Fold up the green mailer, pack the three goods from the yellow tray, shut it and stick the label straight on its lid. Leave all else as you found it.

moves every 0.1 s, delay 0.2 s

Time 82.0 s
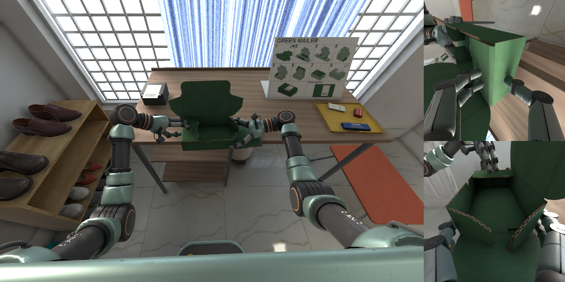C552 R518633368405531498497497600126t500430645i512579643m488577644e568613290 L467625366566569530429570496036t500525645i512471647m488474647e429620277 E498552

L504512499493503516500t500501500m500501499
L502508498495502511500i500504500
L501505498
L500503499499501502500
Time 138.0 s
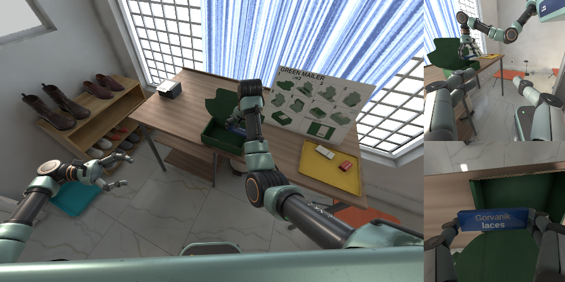C552 R527634376503599510411498546112t500434646i512562647m488562647e534605296 L420625319600503505504514401066t500542646i512459646m488459647e378605240 E498552

R488503499497498502500
hold
R501499499
hold
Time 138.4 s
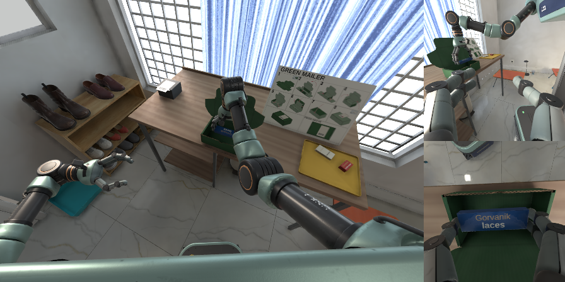C552 R515637377500600500409500542112t500434646i512562647m488562647e530598301 L420625319600503505504514401066t500542646i512459646m488459647e378605240 E498552

R501500499
R501504499500501500500
R501509500
R500518500
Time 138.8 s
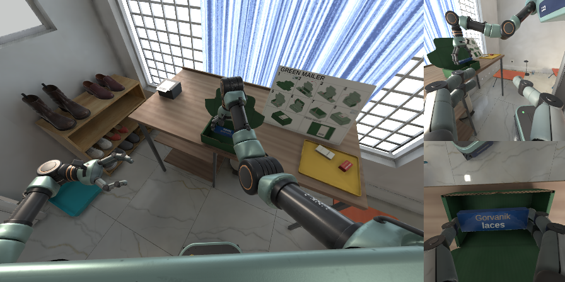C552 R514638377500600500409500542112t500434646i512562647m488562647e530598301 L420625319600503505504514401066t500542646i512459646m488459647e378605240 E498552

R500525500500501501500
R501529500
R501530499
R501526499
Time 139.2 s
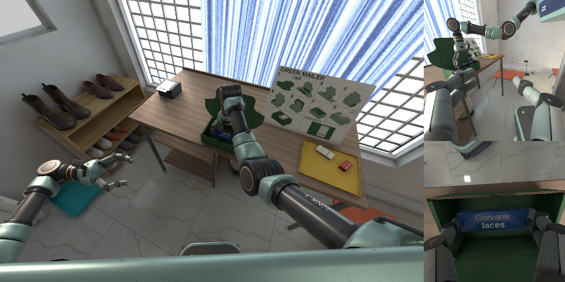C552 R514646378499600500410500543112t500434646i512562647m488562647e531599301 L420625319600503505504514401066t500542646i512459646m488459647e378605240 E498552

R501519499
R501511499
R500505499
R500502499
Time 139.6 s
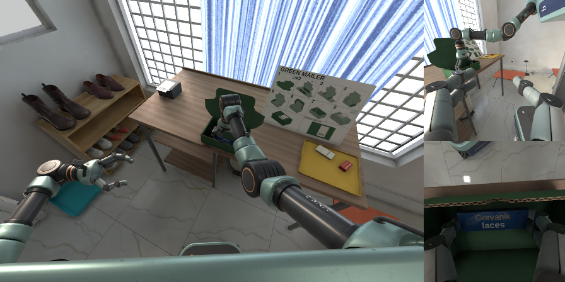C552 R514657378499600500410500544112t500434646i512562647m488562647e532600300 L420625319600503505504514401066t500542646i512459646m488459647e378605240 E498552

Rt500509501i500492501m500490501
R501499499
hold
Rt500507502i500494501m500494501
Rt500503501i500498501m500498501
Rt500499500i500501500m500501500
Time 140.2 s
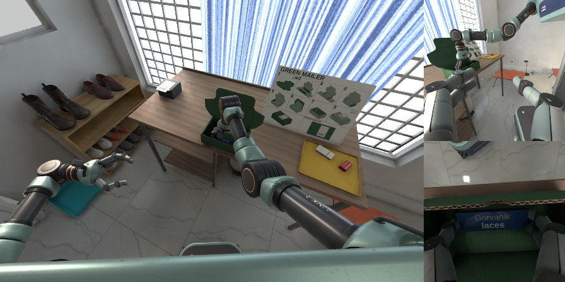C552 R514658378499600500410499543113t500432645i512562647m488562647e532600300 L420625319600503505504514401066t500542646i512459646m488459647e378605240 E498552

Rt500498500i500503500m500502500
Rt500497500i500503500m500503500
Rt500497500i500504500m500504500
Rt500497500i500506500m500506500
Rt500499501m500505500
hold
